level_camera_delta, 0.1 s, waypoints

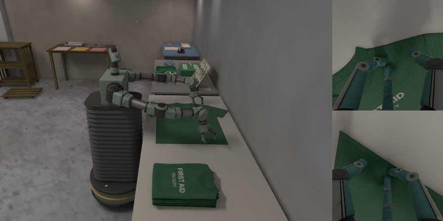R 320 966 1469, 26 97 0, -97 26 -1, 42, tips 0 -60 147, 12 6 146, -12 6 146. L 314 967 2097, 25 97 0, 97 -25 1, 40, tips 0 60 147, 11 -5 146, -11 -5 146. Base. Camera 983, 1 44 90, 100 -2 0

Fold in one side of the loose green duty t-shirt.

R495502500501500504501t500500500i500501501m500501501 L495502501500500503502t500500500i501499501m499499501 B500500500
